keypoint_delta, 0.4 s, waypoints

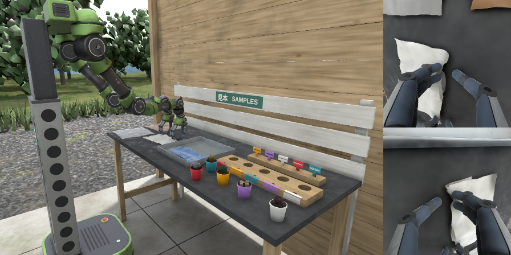R -112 492 1635, -27 94 -20, -76 -34 -56, 20, tips 0 -19 146, 12 18 146, -12 18 146. L -207 492 1765, -28 94 -20, 75 34 56, 20, tips 0 19 145, 12 -19 147, -12 -18 146. Base. Camera 1320, 0 25 97, 100 1 0

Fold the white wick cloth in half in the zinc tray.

R504460502516504513508507507t500500500i500501500m500501500 L503460502518504513509507507t500500501i500499500m500499501 B500500500
